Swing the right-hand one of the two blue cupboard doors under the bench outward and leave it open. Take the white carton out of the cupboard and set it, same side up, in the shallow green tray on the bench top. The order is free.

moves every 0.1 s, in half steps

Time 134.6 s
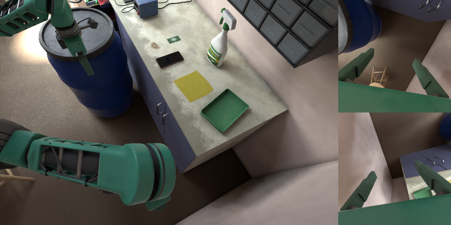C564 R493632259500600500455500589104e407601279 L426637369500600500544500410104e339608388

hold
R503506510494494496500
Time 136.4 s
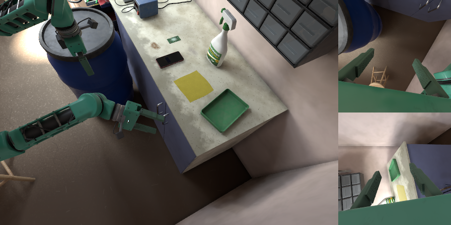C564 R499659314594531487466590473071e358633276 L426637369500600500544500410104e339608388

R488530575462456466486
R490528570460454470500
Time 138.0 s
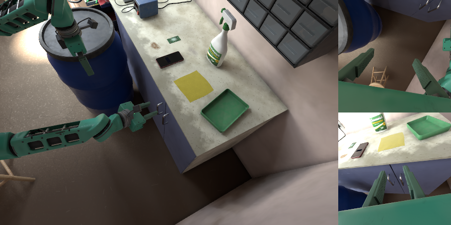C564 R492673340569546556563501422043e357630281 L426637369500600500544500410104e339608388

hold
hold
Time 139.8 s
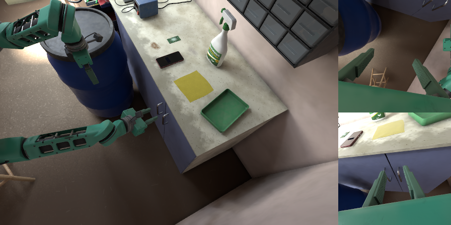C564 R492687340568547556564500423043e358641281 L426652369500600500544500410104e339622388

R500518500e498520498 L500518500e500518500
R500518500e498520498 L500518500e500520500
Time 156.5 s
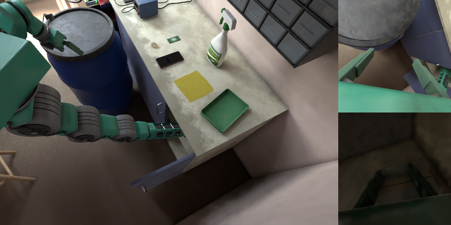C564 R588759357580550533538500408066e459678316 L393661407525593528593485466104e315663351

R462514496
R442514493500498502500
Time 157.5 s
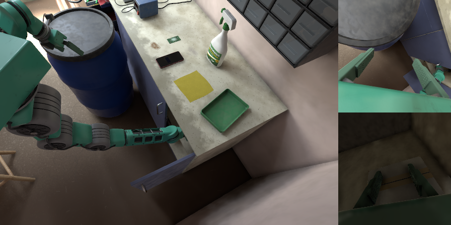C564 R562759349580550535540500408066e431684309 L393661407525593528593485466104e315663351

R438514472500498504500
R437514474
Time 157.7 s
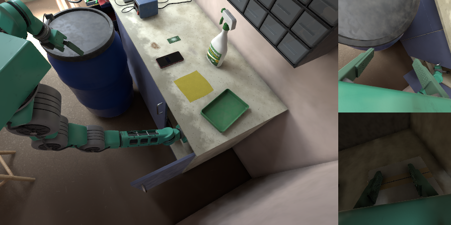C564 R557759347579550536541500409066e425685307 L393661407525593528593485466104e315663351

R437514474
R437514474498498504500
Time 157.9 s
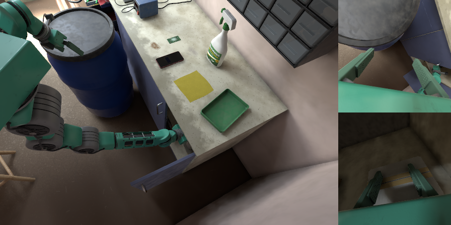C564 R552759344579549536541500409066e419686306 L393661407525593528593485466104e315663351

R438514472
R441514474
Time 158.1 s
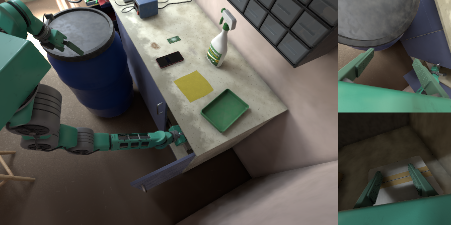C564 R548759343579550536541500409066e413686305 L393661407525593528593485466104e315663351

R449514477
R461514484
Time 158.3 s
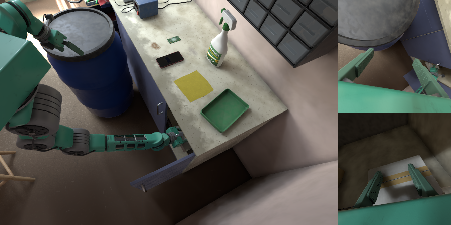C564 R542759340579550536542500409066e409686304 L393661407525593528593485466104e315663351

hold
hold
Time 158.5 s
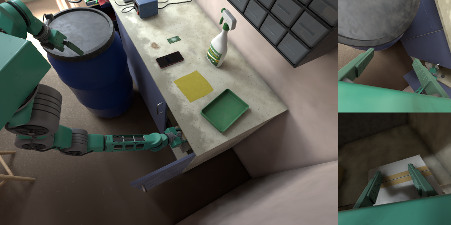C564 R541759340579550536542500409066e407686304 L393661407525593528593485466104e315663351

hold
R486514495
R480514493
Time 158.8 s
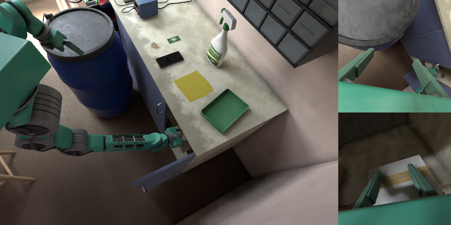C564 R541759340579550536542500409066e407686304 L393661407525593528593485466104e315663351

R475514490
R475514490
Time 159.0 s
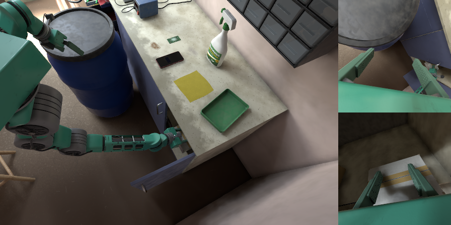C564 R540759339579550536542500409066e405686304 L393661407525593528593485466104e315663351

R479514491
R480510493500500504500
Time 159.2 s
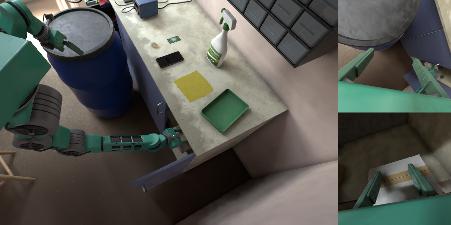C564 R539759338579550536542500409066e404686304 L393661407525593528593485466104e315663351

R479490491504502504500
R473468488512504505503
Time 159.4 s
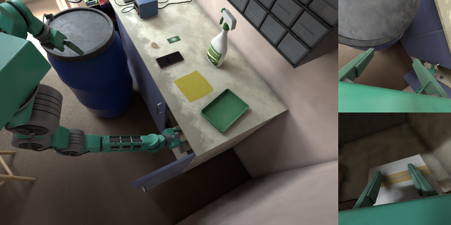C564 R537758338578550536541501409066e402685303 L393661407525593528593485466104e315663351

R469456482528510506500
R463462478544516509504
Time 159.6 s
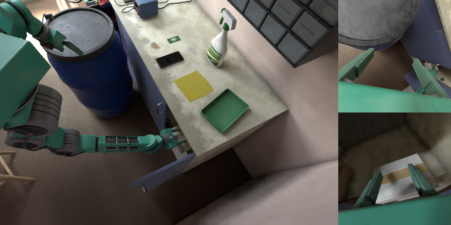C564 R534754336579549538538510408066e398684303 L392661407525593528593485466104e315663351

R459470476554522509500
R457472475556522509505
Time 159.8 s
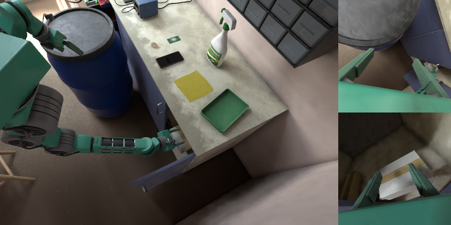C564 R530750333580544541531528409070e393683304 L393661407525593528593485466104e315663351

R455476473556522509500
R459476474556522509500
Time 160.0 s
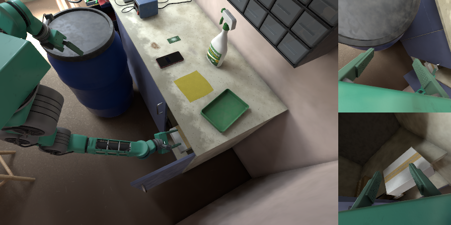C564 R525748331582539542523546414072e388682305 L392661407525593528593485466104e315663351

R463484476557522511500
R465492478557520511511
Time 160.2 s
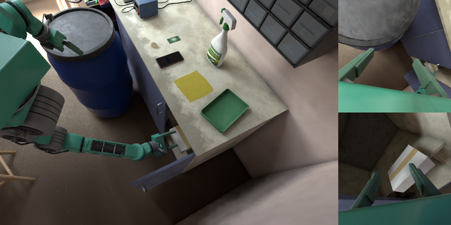C564 R521746328584534543514563424072e384681307 L392661407525593528593485466104e315663351

R469502480557518511500
R475516482557514513523
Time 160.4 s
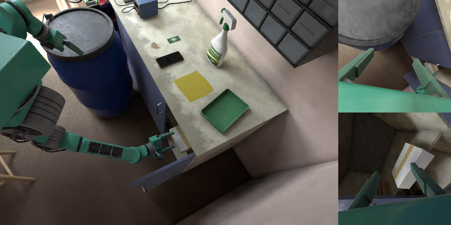C564 R518746326585529544506578437083e382681309 L392661407525593528593485466104e315663351

R487536489557510517500
R496556498555508519516
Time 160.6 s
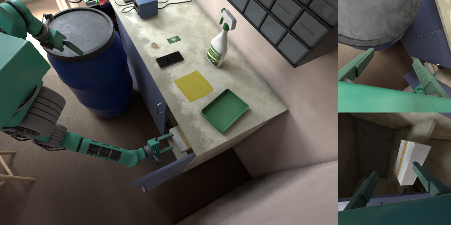C564 R516749325585524546499589455096e384682310 L392661407525593528593485466104e315663351

R506572504553504519500
R510578509547500517500
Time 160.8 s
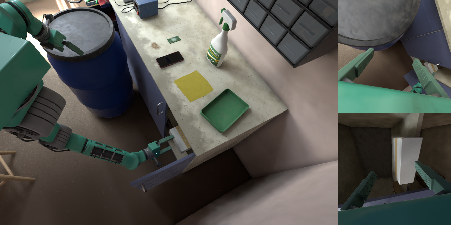C564 R516756325585521549492596473104e389685310 L392661407525593528593485466104e315663351

R512564509537498514500
R508544506523498509500
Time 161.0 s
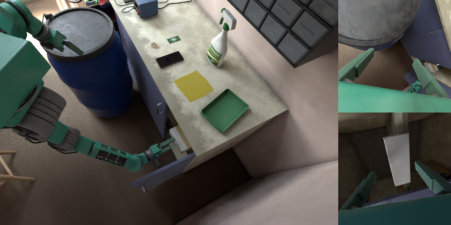C564 R517763326583518552487598487104e396688308 L392661407525593528593485466104e315663351

R504524502512500507500
hold
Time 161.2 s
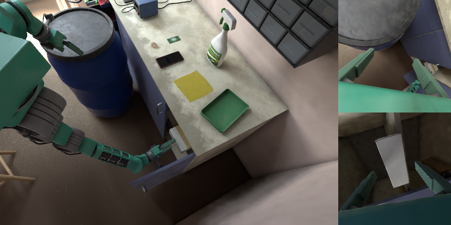C564 R518766326583517553486599492104e400689308 L393661407525593528593485466104e315663351

hold
hold
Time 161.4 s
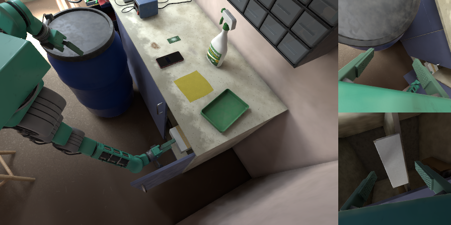C564 R518766326583517553485599492104e399689308 L392661407525593528593485466104e315663351

R500500500
R510502507e518490495
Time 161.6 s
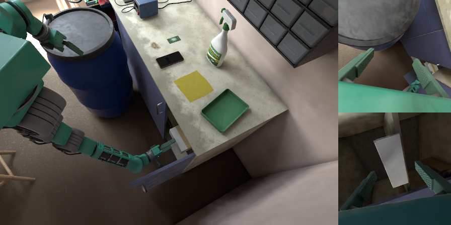C564 R518766326583517553485598492104e399689308 L392661407525593528593485466104e315663351

R523502515e529492490
R541500524e533498488
